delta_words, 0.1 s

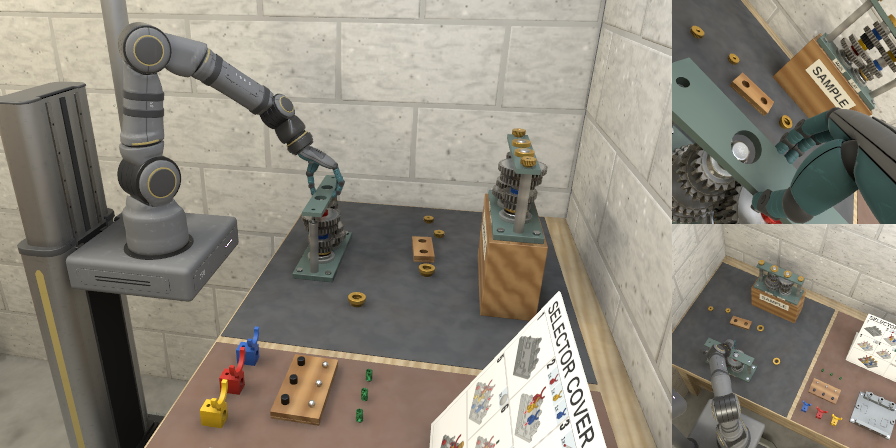R -28 483 1259, -1 100 -1, 98 0 -20, 38, tips 13 14 105, 19 64 105, 5 64 105. Base. Camera 1478, 0 41 91, 100 0 0

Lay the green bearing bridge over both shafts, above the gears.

R down 7 close 15t504537486i499481495m499482494
